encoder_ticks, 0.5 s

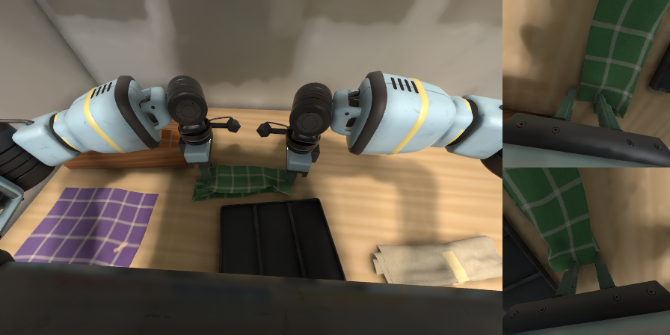R joints 120 28 -95 105 86 -85 -8, 480 -89 19, 0 0 -100, 100 -9 0, 31. L joints 107 34 -79 105 83 -96 -15, 483 139 17, -7 -1 -100, -99 -11 7, 37. Torso joints 340. Base. Head 3 55. Camera 208 4 429, 57 3 -82, 5 -100 0
3408,2364,968,3241,3032,1084,1961,31,3265,2439,1146,3239,2990,953,1883,37,340,0,0,2048,2082,2674

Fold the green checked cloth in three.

3402,2363,965,3238,3026,1088,1960,31,3259,2439,1143,3236,2983,959,1880,37,340,0,0,2048,2083,2673
